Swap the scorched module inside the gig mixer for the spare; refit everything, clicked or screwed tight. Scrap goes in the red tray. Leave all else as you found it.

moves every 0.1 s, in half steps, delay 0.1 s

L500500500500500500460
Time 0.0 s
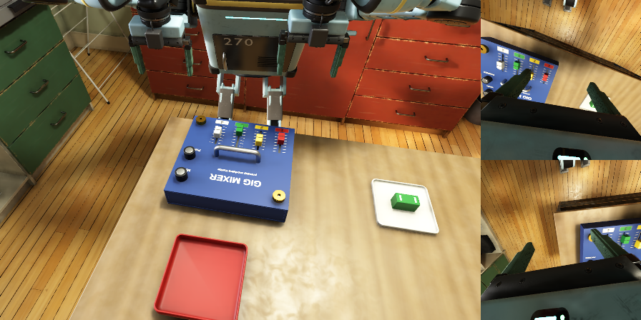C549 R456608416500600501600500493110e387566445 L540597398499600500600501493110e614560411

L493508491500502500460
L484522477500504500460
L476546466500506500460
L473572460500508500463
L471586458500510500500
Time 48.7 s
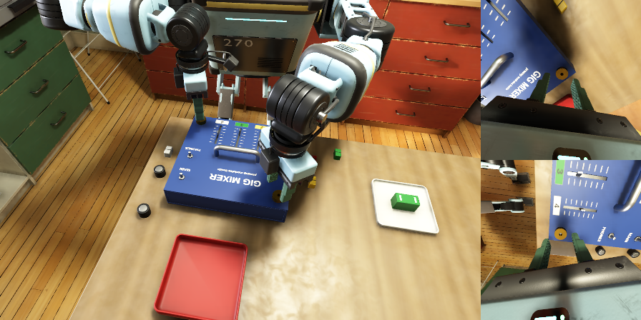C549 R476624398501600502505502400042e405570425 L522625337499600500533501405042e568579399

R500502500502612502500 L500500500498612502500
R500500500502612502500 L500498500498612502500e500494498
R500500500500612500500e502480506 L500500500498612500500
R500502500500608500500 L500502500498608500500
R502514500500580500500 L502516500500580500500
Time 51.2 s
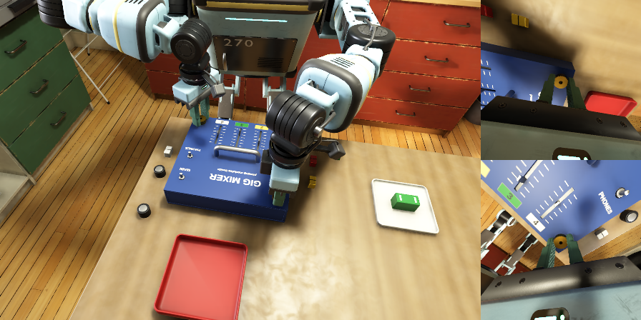C549 R477632398501600501447501415023e405570425 L523632337500600500490500400024e570583398

R500500498498408498500e498508500 L498502500500386500500
R500500498498406498500 L498502500500386498500
R500500498498406498500 L498502498500388498500
R500500498498408500500 L498502500500388500500
R500500498498408500500e500506498 L498502500498388500500e506492500
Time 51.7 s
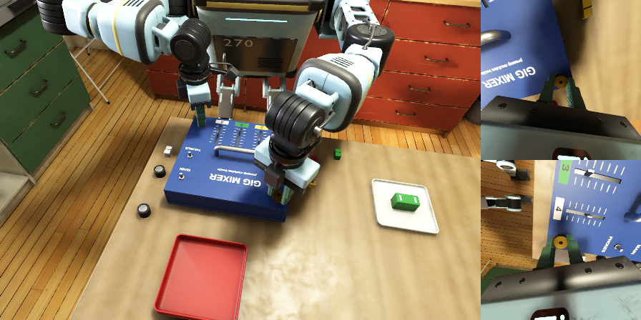C549 R477632398501600501530501405023e405573424 L523632338501600500581500441023e570583398

R502500500498406500500 L498502500498388500500
R502500500498406498500 L498502500500388500500
R502500500498406498500 L500502500500388500500
R502500500498406498500e498508500 L500502500500388500500
R500500500498406498500 L500502500500388500500
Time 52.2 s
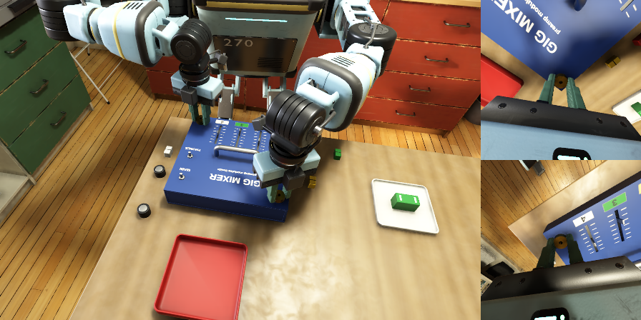C549 R477632398501600502592500461023e405576423 L523632338500600500591500541023e570582398

R500500500498406498500 L500502500500388498500e496496502
R500500500498408498500 L498502500500388498500
R500500500498408496500e498508502 L500502500500388500500
R502500500498406496500 L500502500500388500500
R502500500498406498500 L500502500500388500500
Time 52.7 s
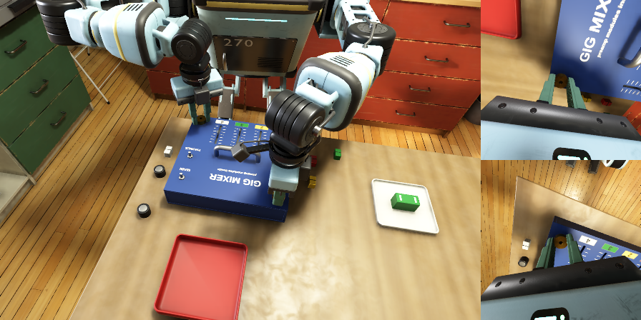C549 R477632398501600501589499546023e405578423 L523632337500600500511500599023e570581398

R500500500498414498500e498506500 L500502500500396500500e498496498
R500500500498446498500 L500502500500436500500
R500500500500480498500 L500502500500476500500
hold
hold
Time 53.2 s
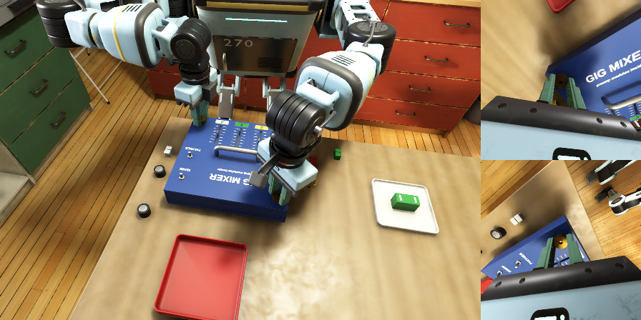C549 R477632398501600501548498588023e404580423 L523632337500600500443500582023e570581398

R500500500502546500512 L500502500500548500512
R500500500502592500500 L500502500500594500500
R500500498502610500500e500488502 L500502500500612500500
R500500500502612500500 L500500500500612500500
R500500500502612500500 L500500500500612500500e498496500
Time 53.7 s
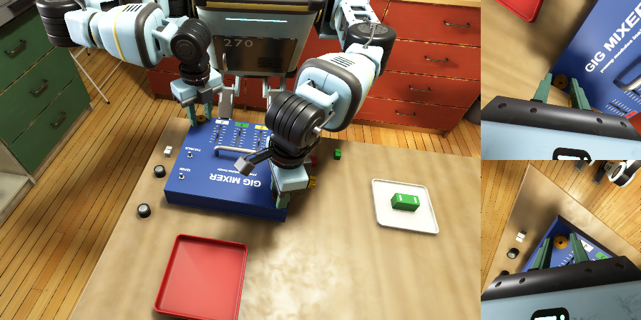C549 R477632398501600501586498551035e405578423 L522632337500600500495500600035e570582398

R500500500502610500500 L500500498500612500500
R500500500500610500500e502486502 L500498498500612500500
R500502500500612500500 L500500500502612500500
R500500500502612500500e502486502 L500500500502612500500
R500500500502612500500 L500500500500612502500
